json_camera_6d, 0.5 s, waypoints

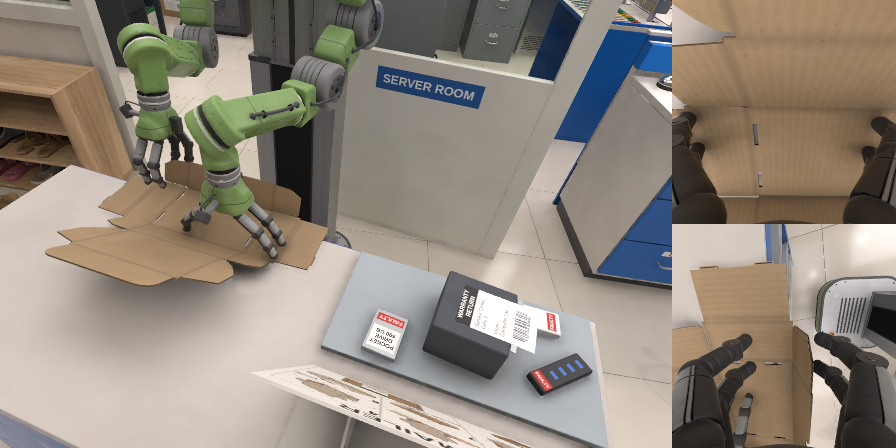R -374 -117 870, -9 80 59, 32 -54 78, 69, tips 18 -43 147, 18 42 146, -18 40 146, -18 -43 147. L -206 30 791, -6 74 67, -94 -27 21, 126, tips 18 95 131, 18 -97 132, -18 -97 132, -18 97 132. Base. Camera 573, 6 -73 -68
{"right": {"position": [-0.374, -0.117, 0.870], "rotation": [-0.942, -0.261, 0.209, 0.322, -0.541, 0.777], "gripper": 0.069, "thumb": [0.018, -0.043, 0.147], "index": [0.018, 0.042, 0.146], "middle": [-0.018, 0.040, 0.146], "ring": [-0.018, -0.043, 0.147]}, "left": {"position": [-0.206, 0.030, 0.791], "rotation": [-0.333, 0.622, -0.708, -0.941, -0.266, 0.209], "gripper": 0.126, "thumb": [0.018, 0.095, 0.131], "index": [0.018, -0.097, 0.132], "middle": [-0.018, -0.097, 0.132], "ring": [-0.018, 0.097, 0.132]}, "base": [0.000, 0.000, 0.000]}

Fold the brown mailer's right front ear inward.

{"right": {"position": [-0.397, -0.116, 0.884], "rotation": [-0.942, -0.263, 0.210, 0.332, -0.633, 0.699], "gripper": 0.069, "thumb": [0.018, -0.044, 0.147], "index": [0.018, 0.042, 0.146], "middle": [-0.018, 0.042, 0.146], "ring": [-0.018, -0.043, 0.147]}, "left": {"position": [-0.205, 0.035, 0.800], "rotation": [-0.342, 0.624, -0.703, -0.939, -0.258, 0.228], "gripper": 0.126, "thumb": [0.018, 0.094, 0.133], "index": [0.018, -0.097, 0.133], "middle": [-0.018, -0.095, 0.133], "ring": [-0.018, 0.093, 0.134]}, "base": [0.000, 0.000, 0.000]}
